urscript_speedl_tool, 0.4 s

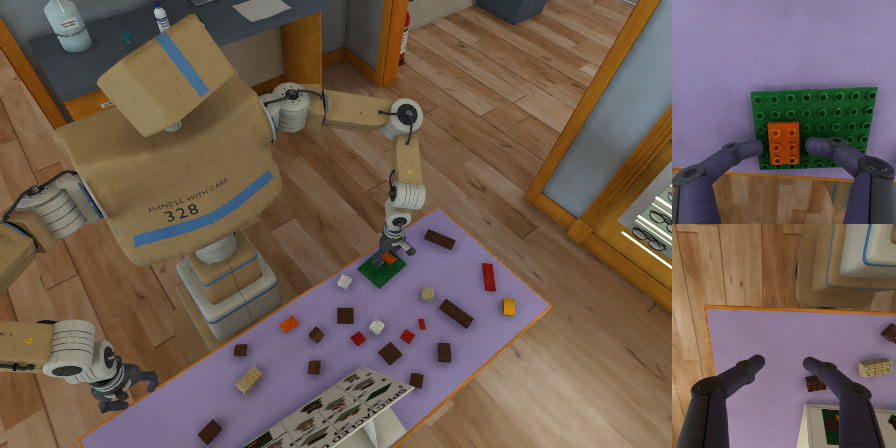R -429 999 253, 0 100 0, 80 0 60, 43, tips 0 -30 146, 0 30 147. L 185 1131 709, 0 100 0, -72 0 -69, 42, tips 0 30 130, 0 -29 131. Base. Camera 1861, 2 80 60, 100 -2 0

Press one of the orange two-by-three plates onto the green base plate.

speedl(in_tool([0.001, 0.001, -0.001, 0.01, 0.00, 0.00]), a=5) # right
rq_move(166) # right
set_thumb([0.000, 0.000, 0.000]) # right
set_index([0.000, 0.000, 0.000]) # right
speedl(in_tool([0.000, 0.068, -0.024, 0.00, 0.00, 0.00]), a=5) # left
rq_move(168) # left
set_thumb([0.000, 0.000, 0.000]) # left
set_index([0.000, 0.003, -0.001]) # left
set_base([0.000, 0.000, 0.000])
